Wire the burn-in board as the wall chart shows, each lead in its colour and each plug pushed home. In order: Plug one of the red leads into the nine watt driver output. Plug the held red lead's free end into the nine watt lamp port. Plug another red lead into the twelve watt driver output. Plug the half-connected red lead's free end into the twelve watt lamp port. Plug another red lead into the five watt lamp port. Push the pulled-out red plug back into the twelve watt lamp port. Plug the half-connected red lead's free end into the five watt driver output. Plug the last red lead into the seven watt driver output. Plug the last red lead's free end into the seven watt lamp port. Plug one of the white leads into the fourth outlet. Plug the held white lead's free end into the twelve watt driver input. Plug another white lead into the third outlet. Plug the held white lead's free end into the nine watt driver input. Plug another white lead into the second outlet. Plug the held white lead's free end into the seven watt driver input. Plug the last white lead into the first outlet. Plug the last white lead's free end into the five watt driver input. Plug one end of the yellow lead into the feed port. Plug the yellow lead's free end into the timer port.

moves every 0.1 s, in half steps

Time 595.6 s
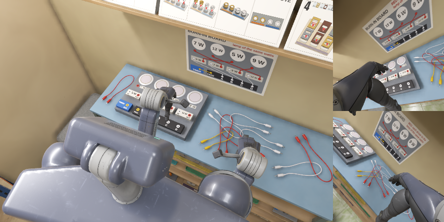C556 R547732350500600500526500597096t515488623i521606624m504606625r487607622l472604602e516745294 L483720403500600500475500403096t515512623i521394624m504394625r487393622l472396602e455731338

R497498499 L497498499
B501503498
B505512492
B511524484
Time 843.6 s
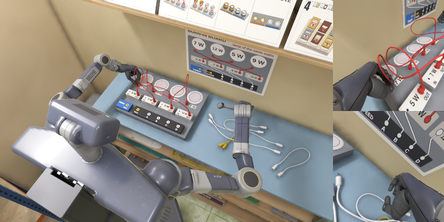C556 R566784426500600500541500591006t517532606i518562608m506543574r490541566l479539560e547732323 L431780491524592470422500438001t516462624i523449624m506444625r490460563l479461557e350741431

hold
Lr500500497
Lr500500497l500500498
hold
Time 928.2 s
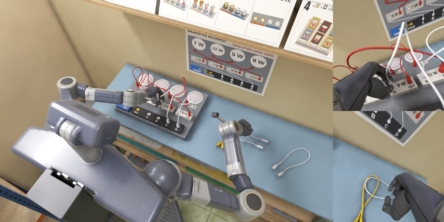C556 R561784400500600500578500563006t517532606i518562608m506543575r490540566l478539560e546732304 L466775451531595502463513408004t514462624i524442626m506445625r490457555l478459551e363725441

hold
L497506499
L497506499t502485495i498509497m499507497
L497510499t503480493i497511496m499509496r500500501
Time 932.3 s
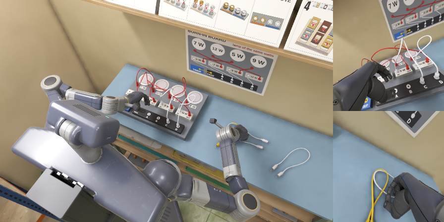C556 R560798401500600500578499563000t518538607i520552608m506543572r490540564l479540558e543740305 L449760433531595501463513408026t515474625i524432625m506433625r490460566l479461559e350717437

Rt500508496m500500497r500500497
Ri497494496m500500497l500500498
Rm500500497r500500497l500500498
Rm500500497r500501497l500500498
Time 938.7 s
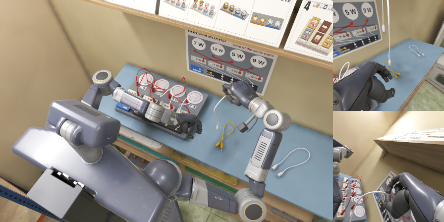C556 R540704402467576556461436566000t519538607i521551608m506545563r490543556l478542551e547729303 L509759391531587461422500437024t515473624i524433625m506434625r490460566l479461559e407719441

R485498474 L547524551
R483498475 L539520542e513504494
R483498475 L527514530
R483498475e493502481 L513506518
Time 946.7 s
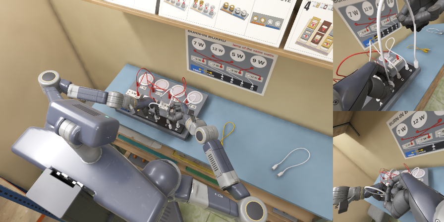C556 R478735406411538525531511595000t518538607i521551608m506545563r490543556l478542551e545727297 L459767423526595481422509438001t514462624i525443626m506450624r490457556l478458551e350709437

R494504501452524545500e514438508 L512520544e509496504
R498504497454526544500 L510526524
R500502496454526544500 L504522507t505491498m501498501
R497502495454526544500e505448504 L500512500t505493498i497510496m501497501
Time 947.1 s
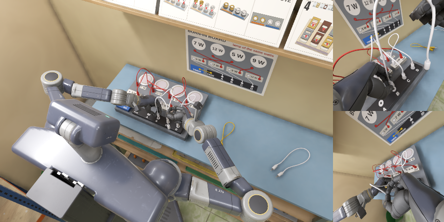C556 R477735407407513535535559573000t518538607i521551608m506545563r490543556l478542551e547715298 L462773430526595481422509438002t514463624i525443626m506449624r490457556l478458551e351711438

R497502495454526544500 L499504498
R497502495454526544500
R498502497456526543500 Li498509497m500499501
R498502497458524539500e497458511
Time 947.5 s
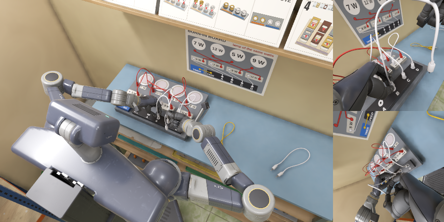C556 R477735407414498551522589540000t518538607i521551608m506545563r490543556l478542551e547704299 L462773430526595481422509438004t515464624i524443626m506447625r490457556l478458551e352711438

R497500495464520533500
R497500495473516528500
R498500497481510519500
R498500497488506512500
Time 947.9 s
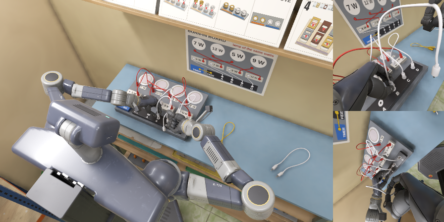C556 R477735406421493561508598520000t518538607i521551608m506545563r490543556l478542551e547699299 L462773430526595481422509438004t515464624i525443626m506447625r490457556l478458551e352711438

hold
hold
hold
hold
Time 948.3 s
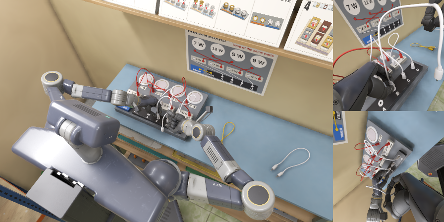C556 R477735406422493562506598519000t518538607i521551608m506545563r490543556l478542551e547699299 L462773430526595481422509438004t515464624i525443626m506447625r490457556l478458551e352711438

R499498498
hold
hold
hold
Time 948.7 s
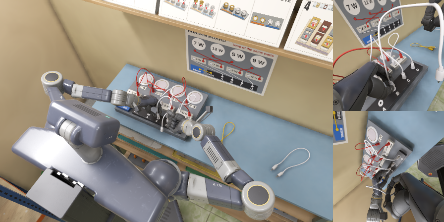C556 R477735406422493562506598520000t518538607i521551608m506545563r490543556l478542551e547699299 L462773430526595481422509438004t515464624i525443626m506447625r490457556l478458551e352711438

hold
hold
L499502498507500503500
L497506499509500504500
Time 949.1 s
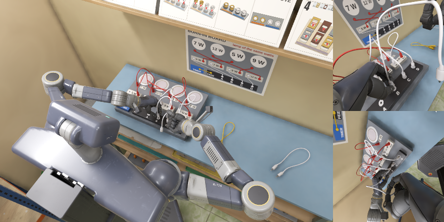C556 R477735406422493562506598520000t518538607i521551608m506545563r490543556l478542551e547699299 L462773430525596484422510438004t515464624i525443626m506447625r490457556l478458551e352712438

L496508498508500502500
L496510498505500501500
L497510499
L498510501
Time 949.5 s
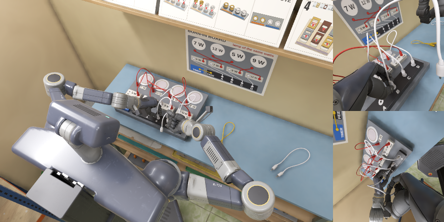C556 R477735406422493562507598520000t518538607i521551608m506545563r490543556l478542551e547699299 L461775430524596487422511439003t515464624i525443626m506447625r490457556l478458551e353714439

hold
R500500500 L497504499501498502500t504490497i497510496m500504497
L499502498t504489497m500505497
L499502498500500500500i497511496
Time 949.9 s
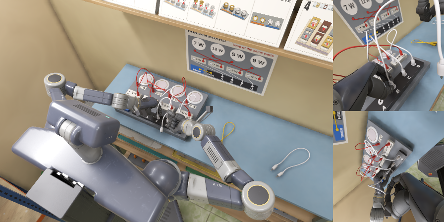C556 R477735406422493562506598520000t518538607i521551608m506545563r490543556l478542551e547699299 L461776430524596487422511438002t515464624i524442626m506451623r490457556l478458551e353715439

Lt504488496m500501500
Lm500499501
Lt503485495i498513495m500499501
L499506498t504481493i497516493m499502499
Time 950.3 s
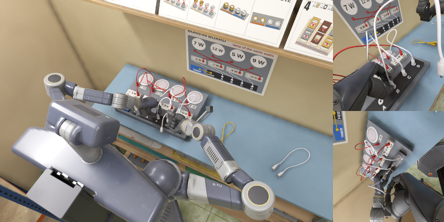C556 R477735406422493562506598520000t518538607i521551608m506545563r490543556l478542551e547699299 L461776430524596487422511438001t515463624i524442626m506451623r490457556l478458551e353715439

L498510497t504481492m499503498
L498512497t504480492i496518493m500504498
L499512498t505482493i496518493m500505497
L498514501m500505498
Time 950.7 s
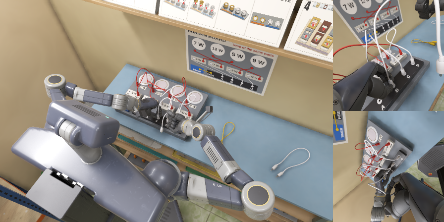C556 R477735406422493562507598520000t518538607i521551608m506545563r490543556l478542551e547699299 L461777430524596487422511438000t514460623i526442626m506452622r490457556l478458551e353717438

L498516501
L499516498
L499514498
L499516498e505506501
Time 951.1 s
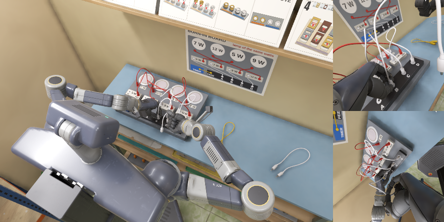C556 R477735406422493562507598520000t518538607i521551608m506545563r490543556l478542551e547699300 L461779430524596487422512438000t515461623i525442626m506454622r490457556l478458551e352718438

hold
hold
L499510498
L499502498
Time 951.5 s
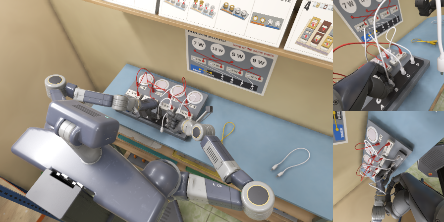C556 R477735406422493562507598520000t518538607i521551608m506545563r490543556l478542551e547699300 L461779430524596487422512438000t515461623i525442626m506454622r490457556l478458551e353717438

L499496498t506484494i495519492
hold
R498498497 L499498498
R498498497500502500500 Lt506489496i494514494m500500499
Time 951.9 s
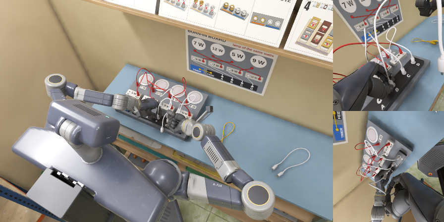C556 R477735406422493562506598520000t518538607i521551608m506545563r490543556l478542551e547699299 L461778430523596487422511438000t515461623i527444626m506454622r490457556l478458551e353717438

Lt505494499i494510497m500498501
R499500498500500500500
Lt504495499i497508497
Lt501498499i500504499m500499500
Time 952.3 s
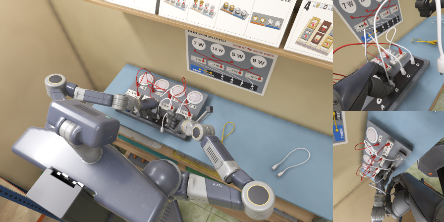C556 R477735406422493562506598519000t518538607i521551608m506545563r490543556l478542551e547699299 L461778430524596487422511438000t515463624i524442627m506453623r490457556l478458551e353716438

R499498498 L499498498t500500499i501500499
Lt500501499i501499499m500497500
L495496503t500503499i501498499m501496500
L484486516t500504500i500497500m501495501
L475478529t500510501i499490499m501484502r500502504l501502502
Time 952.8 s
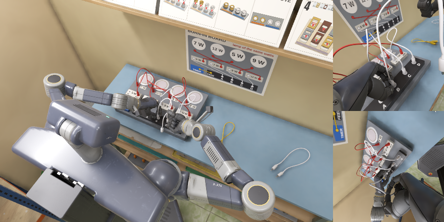C556 R477735406422493562506598519000t518538607i521551608m506545563r490543556l478542551e547699299 L460777432524596487422511438007t515466623i527438626m507449622r490457556l478458551e351714438

Re505526497 L482482520t500508501m500485502l501503503
Re507556496 Li498495500m499488502r500502507l500502505
R499500498e504570502 Li499500500r500500504
Re501578502 Li499502500r500500504l500500503
